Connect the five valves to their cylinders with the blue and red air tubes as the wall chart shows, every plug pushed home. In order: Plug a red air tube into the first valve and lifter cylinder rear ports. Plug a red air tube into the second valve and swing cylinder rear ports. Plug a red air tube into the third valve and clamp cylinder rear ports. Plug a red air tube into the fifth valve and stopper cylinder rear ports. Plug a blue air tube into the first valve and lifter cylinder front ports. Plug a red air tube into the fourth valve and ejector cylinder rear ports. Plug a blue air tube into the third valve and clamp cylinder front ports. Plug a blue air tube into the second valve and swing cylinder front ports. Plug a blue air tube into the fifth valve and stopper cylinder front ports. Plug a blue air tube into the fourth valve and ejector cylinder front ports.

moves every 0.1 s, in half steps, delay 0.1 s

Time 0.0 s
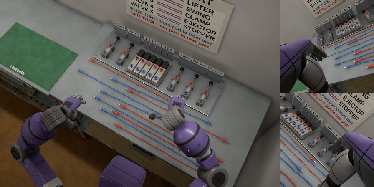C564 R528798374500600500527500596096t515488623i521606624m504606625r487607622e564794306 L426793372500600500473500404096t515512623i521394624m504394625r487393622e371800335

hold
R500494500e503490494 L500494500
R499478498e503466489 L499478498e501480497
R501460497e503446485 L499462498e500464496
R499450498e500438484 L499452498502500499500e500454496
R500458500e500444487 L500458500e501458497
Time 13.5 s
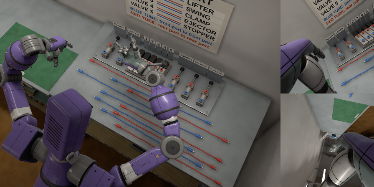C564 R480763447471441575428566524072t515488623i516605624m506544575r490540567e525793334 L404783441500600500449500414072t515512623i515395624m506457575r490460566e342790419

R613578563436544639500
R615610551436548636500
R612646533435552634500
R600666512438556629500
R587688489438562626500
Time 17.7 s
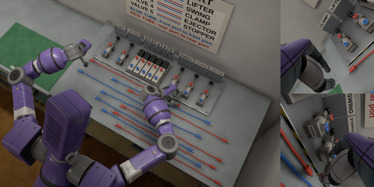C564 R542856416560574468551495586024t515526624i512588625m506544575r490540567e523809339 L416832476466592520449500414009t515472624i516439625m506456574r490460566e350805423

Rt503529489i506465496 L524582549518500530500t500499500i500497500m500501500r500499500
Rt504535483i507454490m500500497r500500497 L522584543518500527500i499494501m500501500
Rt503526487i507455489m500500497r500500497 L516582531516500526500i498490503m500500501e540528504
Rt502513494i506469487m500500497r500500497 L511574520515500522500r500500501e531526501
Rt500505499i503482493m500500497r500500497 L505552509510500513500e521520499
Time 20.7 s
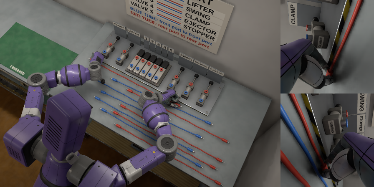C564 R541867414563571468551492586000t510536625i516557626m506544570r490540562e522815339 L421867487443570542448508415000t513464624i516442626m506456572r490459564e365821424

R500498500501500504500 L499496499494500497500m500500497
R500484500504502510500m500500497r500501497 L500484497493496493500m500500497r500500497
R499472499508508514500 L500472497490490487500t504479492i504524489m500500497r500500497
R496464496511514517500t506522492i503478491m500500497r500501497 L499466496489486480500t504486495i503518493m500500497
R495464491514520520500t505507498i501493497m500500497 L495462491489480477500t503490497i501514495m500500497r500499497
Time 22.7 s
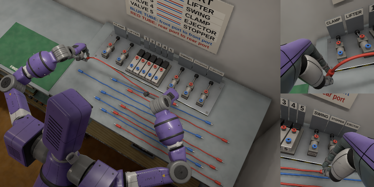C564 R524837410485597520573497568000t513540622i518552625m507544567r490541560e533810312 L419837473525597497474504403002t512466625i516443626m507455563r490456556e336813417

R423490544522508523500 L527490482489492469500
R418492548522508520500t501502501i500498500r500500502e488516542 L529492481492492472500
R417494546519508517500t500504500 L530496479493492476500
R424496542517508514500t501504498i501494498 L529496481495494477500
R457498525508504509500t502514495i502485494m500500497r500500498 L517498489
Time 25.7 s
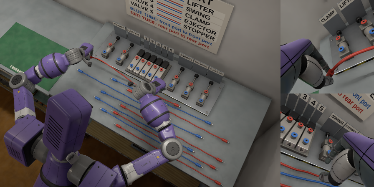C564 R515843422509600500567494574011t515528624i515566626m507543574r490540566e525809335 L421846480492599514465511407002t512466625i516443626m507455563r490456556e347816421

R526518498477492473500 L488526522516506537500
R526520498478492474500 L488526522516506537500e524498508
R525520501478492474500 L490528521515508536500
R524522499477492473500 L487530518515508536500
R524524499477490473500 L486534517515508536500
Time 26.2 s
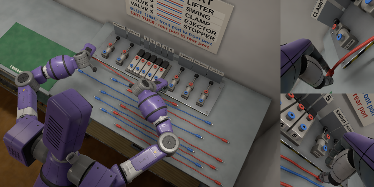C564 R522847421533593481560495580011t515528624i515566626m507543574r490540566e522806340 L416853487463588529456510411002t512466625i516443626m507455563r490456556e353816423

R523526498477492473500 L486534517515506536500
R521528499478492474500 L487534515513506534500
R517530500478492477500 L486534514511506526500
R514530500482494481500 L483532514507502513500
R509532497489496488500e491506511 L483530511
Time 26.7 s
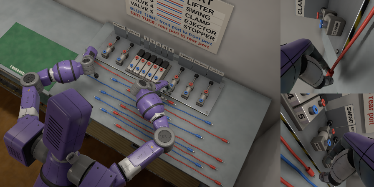C564 R529854420554577467553500585011t515528624i515566626m507543574r490540566e519807345 L412861491443571540449507415002t512466625i516443626m507455563r490456556e357819423

R504530499 L484528510500500500500
R503520500 L489518505
R500508500500500500500
L500500500
hold
R500502500501500499500t500502500i500498500
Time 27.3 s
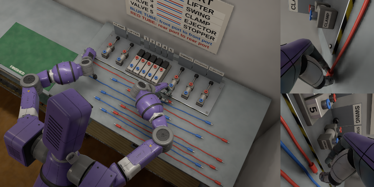C564 R530859420557574465552500585011t515528624i515566626m507543574r490540566e517809347 L409866493442571541449507415002t512466625i516443626m507455563r490456556e356821422

R503516500504498493500t500503499i500497499
R506530497506496489500t501511497i501489497m500500498r500500498
R503534497503498489500t500501500i500498500m500501500r500500501
R501526499503498492500t501508498i501492498m500500499r500500499
R500516503t501513496i502487495m500500497r500500497
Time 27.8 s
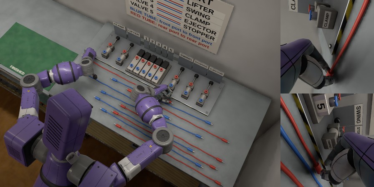C564 R530863420562571468550495586001t516535623i516559624m507543573r490540565e517812346 L409866493442571541449507415002t512466625i516443626m507455563r490456556e356821422

R503510503t500498500i500501500m500500501r500500501
R503514503t500492503i499509503r500500502
R501522501t501489504i498512504
R501520501t502492503i499507502
Rt502496501i499504501
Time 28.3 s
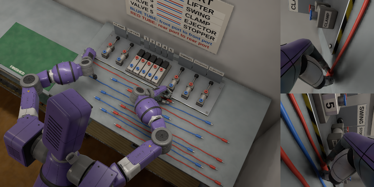C564 R531867420564570469550493586005t513532624i516561625m507543574r490540566e516814347 L409866493442571541449507415002t512466625i516443626m507455563r490456556e356821422

Rt503496501
Rt504497501
Rt505497501
Ri499505501
Rt505502500i500501500
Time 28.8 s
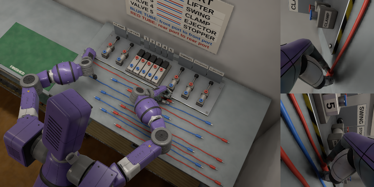C564 R531867421564570469550492586006t512531625i516560625m507544574r490540566e516814347 L409866493442571541449507415002t512466625i516443626m507455563r490456556e356821422

Rt503506500i500497500
R503510503
Rt503507500i500497501
Rt503506498i500498499
R503510500t505515495i502490496m500500498r500500498
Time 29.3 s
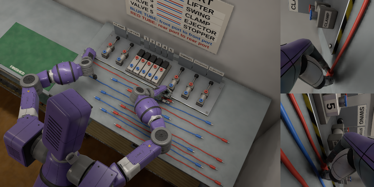C564 R531867421564570469550493586003t512533625i516558626m507544574r490540566e516815347 L409866493442571541449507415002t512466625i516443626m507455563r490456556e356821422

Rt505524491i503482492m500500497r500500497
Rt505526490i504479490
R501510499m500500497r500500497
R501508499m500500497r500500497 L501500501
R500500500500502503500m500500497 L503490500499500499500
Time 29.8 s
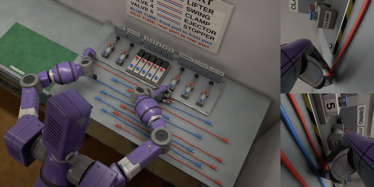C564 R531867421564570470550492586001t512535624i516557625m507544570r490540563e516815347 L409866493442571541449507415002t512466625i516443626m507455563r490456556e356821422

R497490500501502507500t506525490m500500497r500500497 L503480500496498496500
R497478500505506514500 L501472499495494489500
R497468497511512517500t506519494i502485494m500500497r500501497e509480495 L499470496492488483500e496480504
R496464493514520520500t505511497i500491497m500500497r500501497 L497466491488482479500
R492462489515524522500m500500497 L495462489488476476500
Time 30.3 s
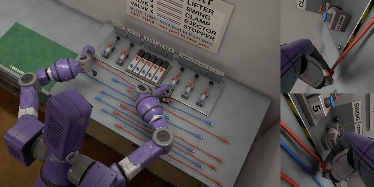C564 R530862421555578470556492583000t512535624i518557625m507544566r490541558e518812346 L409860492447578534454507411002t512466625i516443626m507455563r490456556e355819423

R489460483516522523500m500501497r500501498 L489462483488476473500
R488458476519520526500 L485458478488480470500
R484458471522512526500 L481460471487488469500
R481458468523504527500t503513496i502489496r500501500 L481458468487496466500t502488496i502513495
R481460471525500529500 L482460470488500464500t502487496i503514495
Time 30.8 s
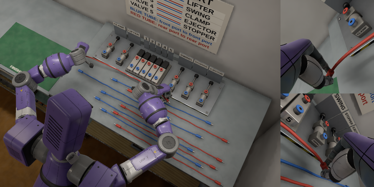C564 R526852415532592478570493572002t514534625i516558625m507545563r490542556e522810340 L407850486465592516471506404002t512466625i516443626m507455563r490456556e350815422

R482462476525500529500t502516495i502486495e528492445 L486464474489500463500t502484495i503517494
R486464486525500529500t503518494i503484494 L492468483487500463500t502486496i502513495
R489466494525500529500t503520493i503482493 L499470490487500463500t503484495i502515494
R487470501525500529500t503518493i503483493 L503472494487500463500t504487496i502512495
R486474505526500530500t502511497i500490496r500501499 L506476494488500464500
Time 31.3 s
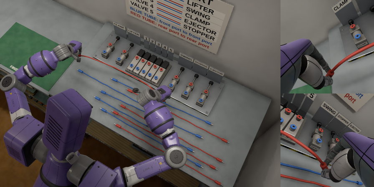C564 R521843412507600500571494570001t513535624i517558625m507545563r490543556e529808326 L406841480497600506473505404001t511466624i517443626m507455563r490456556e337812417

R481476510525500529500 L510480493488500464500i501511496
R476478512525502529500t503511497 L514482492487498463500i501512496
R459480520526504527500 L524484485488496462500e482496490
R444484529526506527500e499514501 L533486479489494463500
R431486538526508527500e491512522 L544488471489492466500
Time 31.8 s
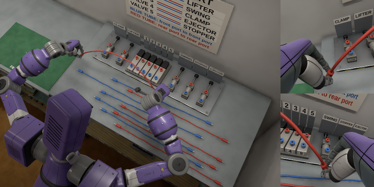C564 R510837418481595526574497567002t513535625i516558625m507545563r490544555e530812321 L413836476532594495476503403001t512466624i517443626m507455563r490456556e331812413

R423488544525510526500 L550492469491490467500
R417492546524510522500 L555496464492490469500
R416494548521510519500 L555496464492492472500
R413498548519510517500 L555498464493492473500
R416498548519508517500e466524554 L556500466495492474500t504488497
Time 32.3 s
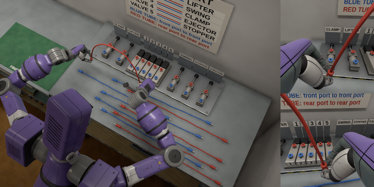C564 R491834429467583545580499561002t513535625i516558625m507545563r490544555e526817330 L426834468555583492484501401001t512466624i517443626m507455563r490456556e331814413

R417500546521508516500t502513496i502488496e465524550 L556500466495492474500
R424498542519508515500t501511497i502489497e464524549 L552500467496494476500
R440500533514508512500e465520542 L539500474498494483500
R454500524507508507500 L530500479499494490500
R477498514 L516498490
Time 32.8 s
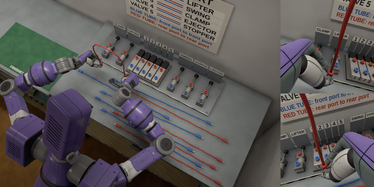C564 R472833440461571559584500555002t512534625i516558625m507545563r490544555e517823343 L439833460570571494491500400002t512466625i517443626m507455563r490456556e333819414

L506500497500498500500
R500500500501500499500
hold
hold
hold
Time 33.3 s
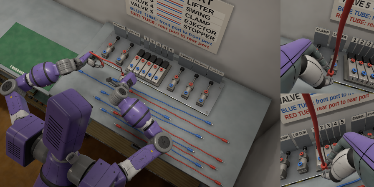C564 R470833442462571560585500553002t512534625i516558625m507545563r490544555e515823346 L440833460571570495493500400002t512466625i517443626m507455563r490456556e335820414

hold
hold
hold
hold
hold
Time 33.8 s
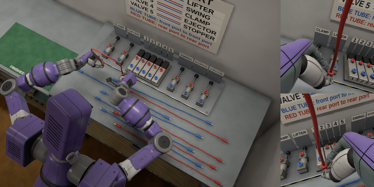C564 R470833442462571560585500553002t512534625i516558625m507545563r490544555e515824346 L440833460571570495492500400002t512466625i517443626m507455563r490456556e335820414

Lt505487496
hold
hold
hold
hold
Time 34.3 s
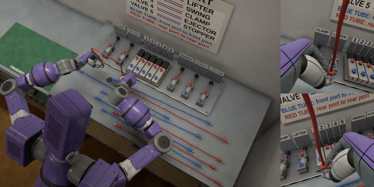C564 R470833442462571560585500553002t512534625i516558625m507545563r490544555e515823346 L440833460571570495492500400002t514466625i517443626m507455563r490456556e335820414

hold
hold
Lt502488496
hold
hold
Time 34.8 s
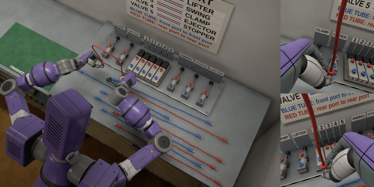C564 R470833442462571560585500553002t512534625i516558625m507545563r490544555e515823346 L440833460571570495493500400002t514466625i517443626m507455563r490456556e335820414

hold
hold
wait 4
R505502511 L508502509500498500500
R511502526499502501500 L518504522501494501500
R519506543 L529506536500490503500
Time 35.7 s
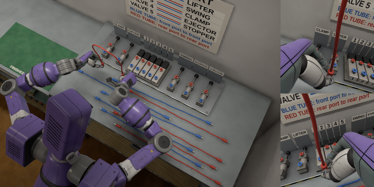C564 R470833442462571560585500553002t512534625i516558625m507545563r490544555e515824346 L441833460571570495493500400002t514466624i517443626m507455563r490456556e335820414

R524508554497502500500 L536508543500486503500
R526508561497502500500t503513496i502488495e481488526 L541508549500484503500e560508525
R528508564497504500500t503515495i502486494e478484529 L543510553500484503500t502485495i502515494
R530508566497504500500t503518494i502484493 L544506555501484501500t502483494i502517493
R530508569499504501500t504520493i503482492 L545508556501484501500t502481493i502520492
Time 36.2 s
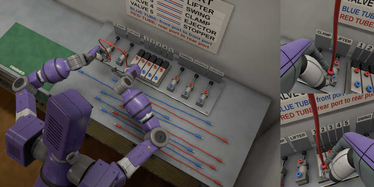C564 R476835456463572559586502552002t512534625i517557625m507545563r490544555e510821352 L450835472569572503504500400002t514466624i517443626m507455563r490456556e349823420

R528508567499502501500t504522492i503480491 L545510556501484501500t503478492i503521491
R528508567499502501500t505524491i504478490 L544510555501484501500t504476491i505523490
R530510566499504501500 L546512553500482503500t505475490i505525488
R527514563497504500500 L543514550500484503500i505525489
R523520553 L536520543501488501500
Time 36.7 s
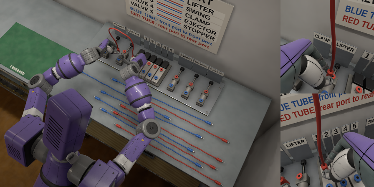C564 R484838473463573558587504550001t511535624i516557625m507545562r490544555e500818361 L461838486567573512518500402001t512466624i516443626m507455563r490456556e368824423

R516526537500502500500 L525526532503492500500
R510526519 L511526517e518502499
R503522509 L504522507500498500500
R501514501t506521492i504481492 L500512503t503482494i503518492
Rt505514496i502488496 Lt503488497i502512496m500499499
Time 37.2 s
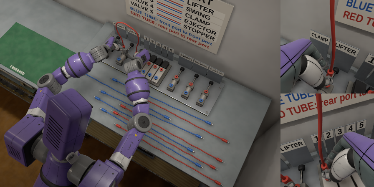C564 R488844482464573557587505549001t511535624i516557625m507545562r490544555e492817367 L467844494566574516524500403001t512465624i516443626m507455563r490456556e378824423

R500500500t505511497i500491497
Ri495491496
hold
hold
hold
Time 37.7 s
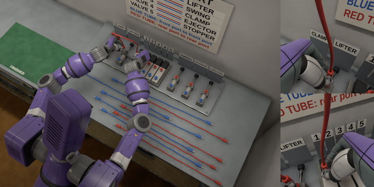C564 R488844482464573558587505549002t513535625i516558625m507545562r490544555e492817367 L467844494566574516524500403002t513466625i516443626m507454562r490456556e378824423

hold
hold
hold
Rt501512496
hold
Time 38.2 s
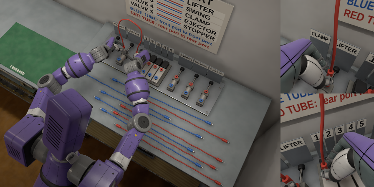C564 R488844482464573558587505549002t515534625i516558625m507545562r490544555e491817367 L467844494566574516524500403002t513466625i516443626m507454562r490456556e378824423

hold
Rt500511497
hold
hold
hold
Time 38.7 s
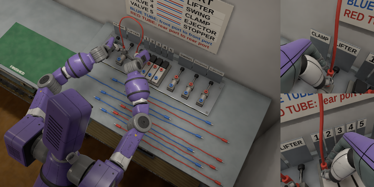C564 R488844482464573558587505549002t514534625i516558625m507545562r490544555e491817367 L467844494566574516524500403002t513466625i516443626m507454562r490456556e378824423

Lt501488496i502513495
hold
hold
hold
hold
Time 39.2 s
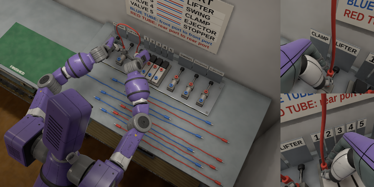C564 R488844482464573558587505549002t513534625i516558625m507545562r490544555e491817367 L467844494566574516524500403003t512467624i516443626m507454562r490456556e378824423

Rt500512496
hold
hold
hold
hold
